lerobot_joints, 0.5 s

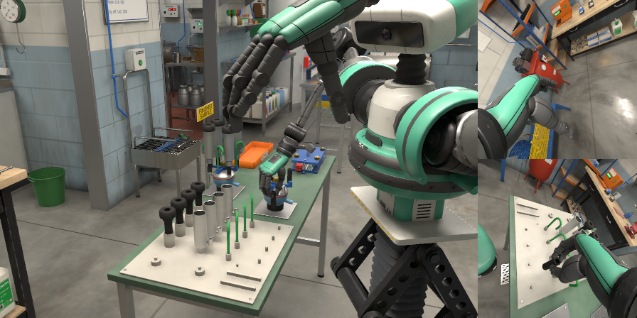R joints 23 119 -83 122 26 13 45, 216 -441 168, -1 0 -100, 90 45 -1, 10, tips 16 34 123, 23 61 125, 6 58 125, -10 41 57, -22 42 51. L joints 15 114 20 89 112 -87 7, 382 458 668, 0 1 -100, -100 0 0, 96, tips 15 12 123, 21 -106 124, 4 -106 125, -13 -107 122, -28 -104 102. Torso joints 386. Base. Camera 486 902 780, -11 -94 -34, -99 11 -1
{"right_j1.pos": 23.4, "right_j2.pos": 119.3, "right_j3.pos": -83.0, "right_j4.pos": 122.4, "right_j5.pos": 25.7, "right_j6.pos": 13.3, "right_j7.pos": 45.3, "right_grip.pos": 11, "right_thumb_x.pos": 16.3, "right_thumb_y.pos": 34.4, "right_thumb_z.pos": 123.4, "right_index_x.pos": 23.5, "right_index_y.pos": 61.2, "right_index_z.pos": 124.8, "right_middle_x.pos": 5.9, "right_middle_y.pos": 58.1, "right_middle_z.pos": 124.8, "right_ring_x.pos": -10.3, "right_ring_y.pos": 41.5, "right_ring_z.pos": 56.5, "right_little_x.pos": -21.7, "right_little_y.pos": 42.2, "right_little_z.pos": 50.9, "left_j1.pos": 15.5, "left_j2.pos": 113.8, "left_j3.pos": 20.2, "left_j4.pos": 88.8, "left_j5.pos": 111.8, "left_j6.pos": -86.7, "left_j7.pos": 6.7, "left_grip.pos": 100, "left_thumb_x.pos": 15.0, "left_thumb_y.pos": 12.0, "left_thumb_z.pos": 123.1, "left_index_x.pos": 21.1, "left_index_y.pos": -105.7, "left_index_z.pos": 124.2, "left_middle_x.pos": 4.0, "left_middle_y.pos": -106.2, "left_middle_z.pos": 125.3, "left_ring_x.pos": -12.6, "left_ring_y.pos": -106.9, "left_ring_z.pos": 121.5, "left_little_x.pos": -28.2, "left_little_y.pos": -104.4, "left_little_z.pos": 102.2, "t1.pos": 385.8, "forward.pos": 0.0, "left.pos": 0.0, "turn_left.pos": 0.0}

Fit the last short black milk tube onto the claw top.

{"right_j1.pos": 20.1, "right_j2.pos": 122.4, "right_j3.pos": -90.1, "right_j4.pos": 103.4, "right_j5.pos": 26.8, "right_j6.pos": 33.9, "right_j7.pos": 47.9, "right_grip.pos": 0, "right_thumb_x.pos": 15.3, "right_thumb_y.pos": 43.3, "right_thumb_z.pos": 121.4, "right_index_x.pos": 22.4, "right_index_y.pos": 57.2, "right_index_z.pos": 123.5, "right_middle_x.pos": 5.9, "right_middle_y.pos": 53.1, "right_middle_z.pos": 122.8, "right_ring_x.pos": -10.2, "right_ring_y.pos": 43.4, "right_ring_z.pos": 55.6, "right_little_x.pos": -21.1, "right_little_y.pos": 42.0, "right_little_z.pos": 50.8, "left_j1.pos": 15.5, "left_j2.pos": 113.8, "left_j3.pos": 20.2, "left_j4.pos": 88.8, "left_j5.pos": 111.8, "left_j6.pos": -86.7, "left_j7.pos": 6.7, "left_grip.pos": 100, "left_thumb_x.pos": 15.0, "left_thumb_y.pos": 12.0, "left_thumb_z.pos": 123.1, "left_index_x.pos": 21.1, "left_index_y.pos": -105.7, "left_index_z.pos": 124.2, "left_middle_x.pos": 4.0, "left_middle_y.pos": -106.2, "left_middle_z.pos": 125.3, "left_ring_x.pos": -12.6, "left_ring_y.pos": -106.9, "left_ring_z.pos": 121.5, "left_little_x.pos": -28.2, "left_little_y.pos": -104.4, "left_little_z.pos": 102.2, "t1.pos": 385.9, "forward.pos": 0.0, "left.pos": 0.0, "turn_left.pos": 0.0}
